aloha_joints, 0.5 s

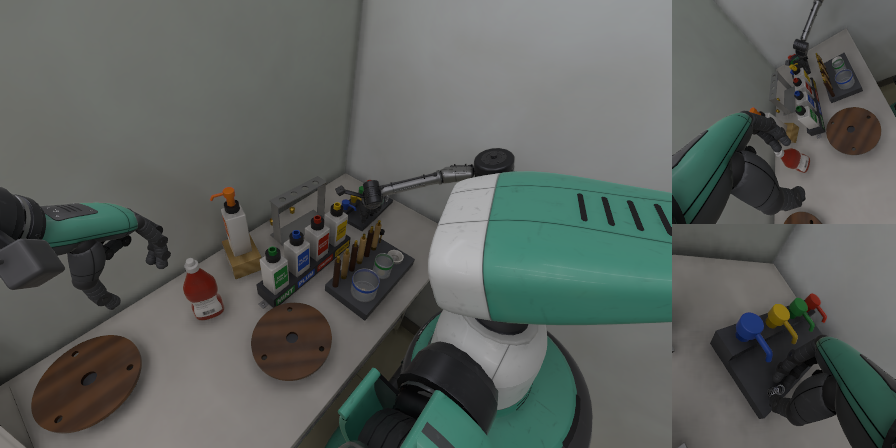R joints 112 60 -124 102 54 -77 111, 541 -378 41, 0 0 -100, 50 -87 0, 13, tips 15 33 125, 24 60 126, 6 61 125, -10 40 66, -21 39 59. L joints 146 66 -97 80 133 -103 -40, 430 328 463, 0 0 -100, -35 94 0, 53, tips 16 -13 125, 24 -81 126, 7 -81 126, -10 -40 66, -21 -39 60. Torso joints 209. Base. Camera 97 348 800, 45 -57 -69, -74 -67 7
[2.557, 1.159, -1.684, 1.390, 2.319, -1.791, -0.691, 0.55, 0.016, -0.013, 0.125, 0.024, -0.081, 0.126, 0.007, -0.081, 0.126, -0.010, -0.040, 0.066, -0.021, -0.039, 0.060, 1.960, 1.053, -2.156, 1.775, 0.949, -1.343, 1.943, 0.14, 0.015, 0.033, 0.125, 0.024, 0.060, 0.126, 0.006, 0.061, 0.125, -0.010, 0.040, 0.066, -0.021, 0.039, 0.059, 0.209, 0.000, 0.000, 0.000]

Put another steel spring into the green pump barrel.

[2.557, 1.159, -1.684, 1.390, 2.319, -1.791, -0.691, 0.56, 0.015, -0.013, 0.125, 0.024, -0.082, 0.126, 0.007, -0.081, 0.125, -0.010, -0.040, 0.065, -0.021, -0.039, 0.059, 1.961, 1.053, -2.156, 1.775, 0.949, -1.344, 1.943, 0.00, 0.015, 0.037, 0.124, 0.023, 0.052, 0.125, 0.006, 0.054, 0.125, -0.010, 0.041, 0.065, -0.021, 0.039, 0.059, 0.209, 0.000, 0.000, 0.000]
